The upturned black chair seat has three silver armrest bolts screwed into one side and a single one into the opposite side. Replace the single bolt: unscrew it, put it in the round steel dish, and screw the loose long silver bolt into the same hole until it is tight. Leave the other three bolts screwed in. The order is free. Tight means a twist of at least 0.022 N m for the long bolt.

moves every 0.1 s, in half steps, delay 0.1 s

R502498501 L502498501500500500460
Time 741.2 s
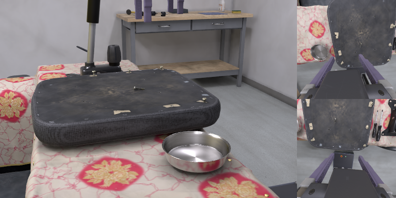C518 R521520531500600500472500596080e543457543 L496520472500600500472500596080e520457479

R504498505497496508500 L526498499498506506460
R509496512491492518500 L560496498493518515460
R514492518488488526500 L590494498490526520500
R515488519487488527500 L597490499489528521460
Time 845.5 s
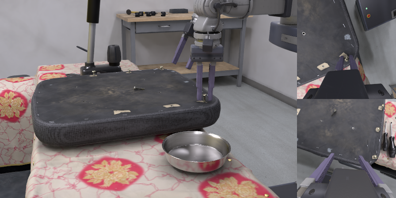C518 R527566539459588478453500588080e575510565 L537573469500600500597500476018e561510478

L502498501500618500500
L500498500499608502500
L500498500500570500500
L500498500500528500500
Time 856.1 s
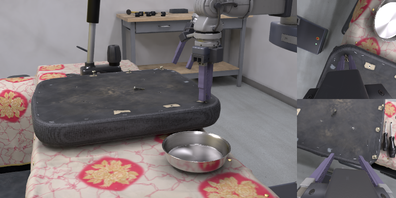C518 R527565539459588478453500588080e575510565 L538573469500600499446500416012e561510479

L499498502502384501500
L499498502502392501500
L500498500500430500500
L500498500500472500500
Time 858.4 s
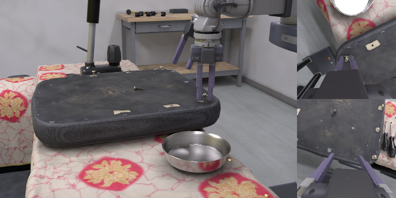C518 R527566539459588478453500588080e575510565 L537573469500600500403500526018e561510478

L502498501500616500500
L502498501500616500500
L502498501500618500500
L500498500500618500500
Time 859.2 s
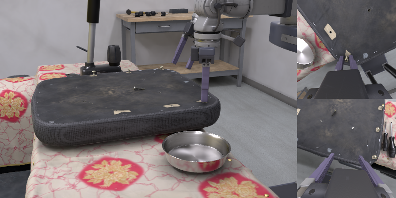C518 R527566539459588478453500588080e575510565 L538573469499600500535500594018e561510478

L500498500498616499500
L500498500500616500500
L500498500500616500500
L502498501500616500500
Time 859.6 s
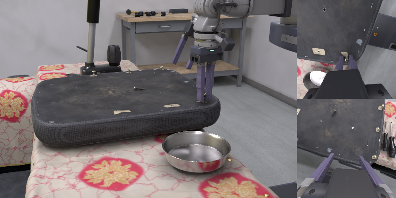C518 R527566539459588478453500588080e575510565 L538573469500600500593500536018e561510478

L502498501500616500500
L500498500500616500500
L500498500500618500500
L500498500500618500500
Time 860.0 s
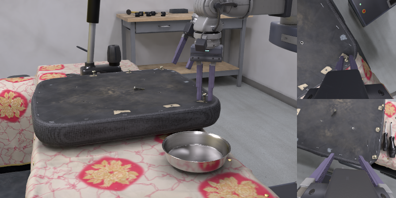C518 R527566539459588478453500588080e575510565 L538573469500600500590500456018e561510478

L502498501500608500500
L502498501500570500500
hold
hold
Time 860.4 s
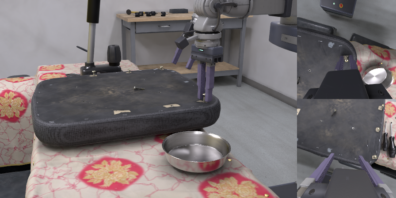C518 R527566539459588478453500588080e575510565 L538573469500600500555500417018e561510479

hold
L500498500500498500492
L500498500500488500500
L500498500500450500500
L500498500500410500500
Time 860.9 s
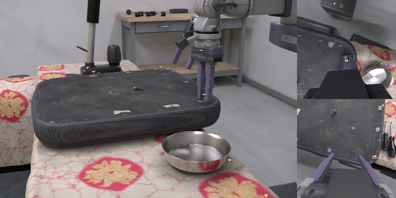C518 R527566539459588478453500588080e575510565 L538573469500600500567500426017e561510478

L500498500500388500500
L500498500500384500500
L500498500499384502500
L500498500499386502497
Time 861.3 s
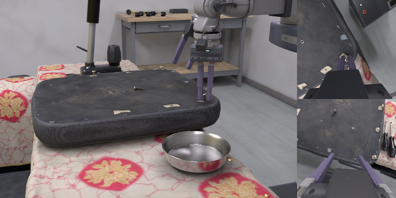C518 R527566539459588478453500588080e575510565 L538573469500600500600500498012e561510478

L500498500500384500500
L502498501500384500500
L502498501500382500500
L502498501500384500500
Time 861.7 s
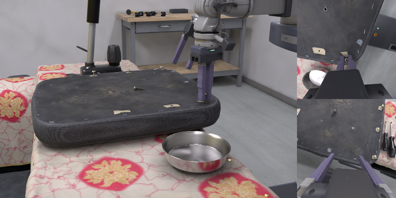C518 R527565539459588478453500588080e575510565 L538573469500600500569501573012e561510479

L502498501500384500500
L502498501500384500500
L502498501502384501500
L502498501502384501500
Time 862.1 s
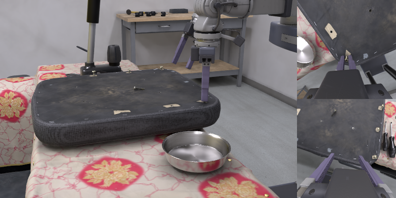C518 R527565539459588478453500588080e575510565 L538573469500600500493500600012e561510479

L502498501501384498500
L502498501501384498500
L502498501500382500500
L502498501500384500500
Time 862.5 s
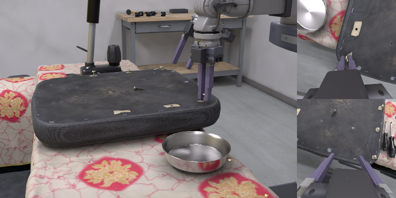C518 R527565539459588478453500588080e575510565 L538573469500600500421500561012e561510478

L502498501500384500500
L502498501500386500500
L502498501500386500500
L500498500502384501500
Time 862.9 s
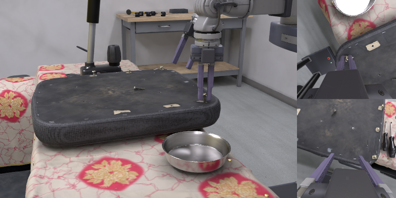C518 R527565539459588478453500588080e575510565 L538573469500600499401500483012e561510479

L500498500502384501500
L502498501500384500500
L502498501500384500500
L502498501500384500500
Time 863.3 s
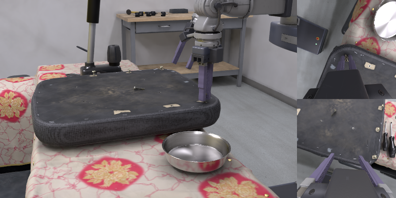C518 R527565539459588478453500588080e575510565 L538573469500600500446500416012e561510479

L500498500500382500500
L500498500500390500500
L502498501500430500500
hold
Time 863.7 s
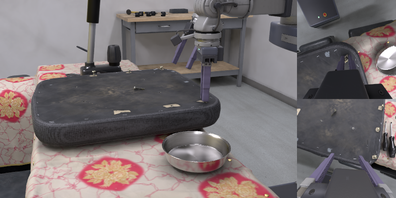C518 R527565539459588478453500588080e575510565 L538573469500600500514500401012e561510479

hold
hold
L500498500500500500500
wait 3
L500498500500504500506
L500498500500514500500
